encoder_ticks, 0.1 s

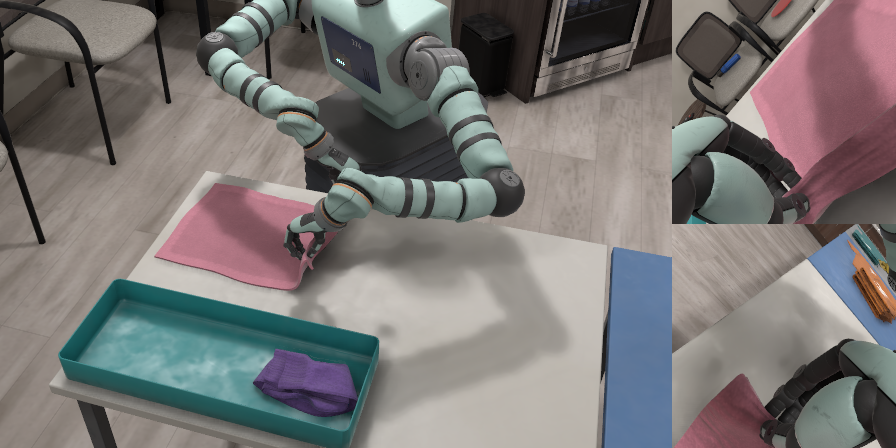R joints 100 7 -77 85 121 -63 -17, 311 222 81, 1 0 -100, -57 82 0, 2, tips 12 34 102, 17 47 104, 3 49 104. L joints 27 70 -6 108 115 -84 -4, 485 325 81, 0 1 -100, -58 82 1, 3, tips 14 -34 102, 18 -49 104, 3 -49 104. Torso joints 170. Base. Camera 1096 1226 1072, -46 -61 -64, -80 61 0
3187,2126,1168,3012,3420,1330,1856,2,12,34,102,17,47,104,3,49,104,2358,2848,1982,3277,3353,1095,2000,3,14,-34,102,18,-49,104,3,-49,104,170,0,0,2048

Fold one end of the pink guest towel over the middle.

3179,2193,1186,3054,3454,1297,1842,0,14,43,99,17,39,101,3,46,103,2471,2821,1902,3264,3329,1080,2067,0,14,-43,99,17,-42,102,3,-46,103,170,0,0,2048
